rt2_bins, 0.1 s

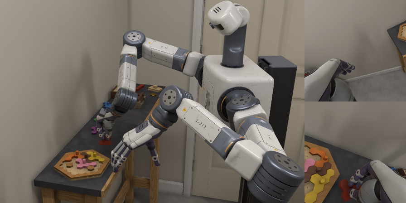R 492 -174 935, -2 -5 -100, 68 -73 2, 3, tips 15 37 124, 24 53 126, 6 57 126, -10 41 60, -21 41 54. L 401 300 1090, 0 0 -100, -100 0 0, 96, tips 15 12 123, 21 -106 124, 4 -106 125, -13 -107 122, -28 -104 102. Base. Camera 472 1265 1672, -11 -92 -38, -99 11 2

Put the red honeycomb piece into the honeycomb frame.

0 132 134 128 126 131 152 255 128 128 128 128 128 128 128 128 128 128 128 128 128 128 128 128 128 128 128 128 128 0 128 128 128 128 128 128 128 128 128 128 128 128 128 128 128 128 128 128
